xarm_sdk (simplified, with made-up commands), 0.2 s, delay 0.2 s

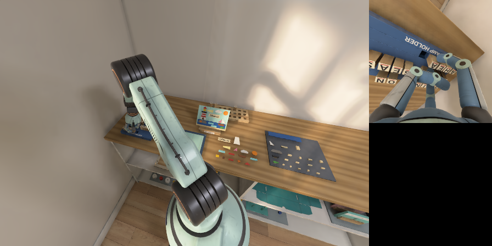R 483 -346 55, 23 2 -97, 97 3 23, 34, tips 0 28 102, 20 11 148, -21 11 147. Base. Head -73 46. Camera -8 133 728, 20 -67 -72, -96 -28 0
arm.set_servo_cartesian([482.6, -346.2, 54.9, 166.7, -0.6, 92.0])
arm.set_gripper_position(205)
arm.move_thumb(0.0, 28.5, 102.4)
arm.move_index(20.5, 11.4, 147.5)
arm.move_middle(-20.6, 11.4, 147.5)
base.move(0.0, 0.0, 0.0)
head.move(-73.5, 45.9)

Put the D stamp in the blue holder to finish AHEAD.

arm.set_servo_cartesian([482.6, -346.3, 57.9, 166.7, -0.6, 92.0])
arm.set_gripper_position(213)
arm.move_thumb(0.0, 28.4, 101.7)
arm.move_index(20.5, 11.4, 147.9)
arm.move_middle(-20.9, 12.0, 147.1)
head.move(-73.4, 45.8)
